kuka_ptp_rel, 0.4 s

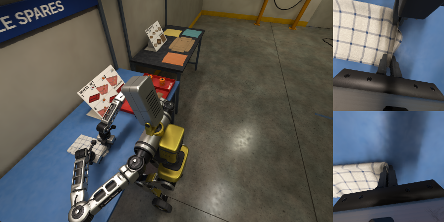R joints 112 -5 -111 90 -69 64 168, 373 107 14, 5 8 -100, -99 -16 -6, 3. L joints 89 71 -88 124 -82 73 -38, 373 211 24, 9 -33 -94, -100 -2 -9, 11. Torso joints 312. Base. Camera -219 475 1005, 25 -63 -74, -93 -37 0

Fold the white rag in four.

R: PTP_REL {A1 0.91, A2 0.63, A3 1.01, A4 -0.21, A5 0.83, A6 1.22, A7 -1.18}
R: GRIP(2.5)
L: PTP_REL {A1 0.85, A2 -0.47, A3 1.06, A4 -1.04, A5 2.06, A6 1.33, A7 -1.43}
L: GRIP(5.5)
